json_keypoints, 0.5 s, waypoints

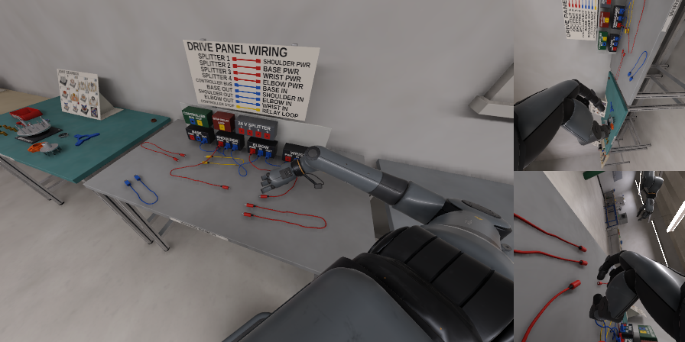R 492 -318 70, 58 16 -80, -5 99 16, 15, tips 17 24 108, 26 68 109, 6 44 75, -13 40 66. L 516 391 286, 66 41 -64, -64 75 -19, 15, tips 17 -24 123, 25 -69 125, 6 -44 75, -13 -40 66. Base. Head -31 44. Camera 120 -42 598, 62 -37 -69, -51 -86 0
{"right": {"points": [422.1, -336.8, 165.3, 493.1, -335.4, 67.0, 491.3, -300.6, 72.5], "thumb": [16.8, 24.3, 108.0], "index": [25.9, 68.2, 109.5], "middle": [5.6, 44.0, 75.0], "ring": [-13.1, 40.2, 66.4]}, "left": {"points": [437.4, 342.2, 362.2, 504.9, 404.0, 282.7, 527.4, 377.9, 289.3], "thumb": [17.1, -24.5, 123.2], "index": [25.5, -68.6, 124.9], "middle": [5.6, -43.7, 74.9], "ring": [-13.1, -40.4, 66.2]}, "base": [0.0, 0.0, 0.000], "head": [-0.540, 0.769]}

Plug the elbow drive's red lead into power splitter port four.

{"right": {"points": [438.4, -376.2, 138.6, 504.1, -317.0, 55.6, 480.3, -292.0, 62.0], "thumb": [16.9, 24.1, 108.0], "index": [25.5, 68.2, 109.4], "middle": [5.6, 44.0, 75.1], "ring": [-13.3, 40.4, 65.8]}, "left": {"points": [438.2, 342.4, 361.9, 505.5, 404.4, 282.3, 528.3, 378.0, 288.9], "thumb": [17.1, -24.3, 123.2], "index": [25.1, -68.6, 124.9], "middle": [5.6, -43.3, 74.3], "ring": [-13.2, -40.7, 66.6]}}
